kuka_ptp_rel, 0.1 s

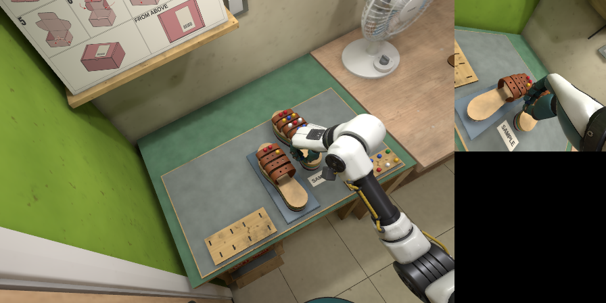R joints 32 12 96 24 -88 -14, 578 -261 163, 5 2 -100, 95 32 6, 5, tips 16 35 125, 23 55 125, 6 56 125, -10 41 59, -21 40 54. Torso joints 451. Base. Camera 338 22 896, 47 -16 -87, -58 -79 -17

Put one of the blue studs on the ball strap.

PTP_REL {A1 2.94, A2 -2.19, A3 -5.55, A4 -2.10, A5 2.45, A6 -1.00}
GRIP(0.0)
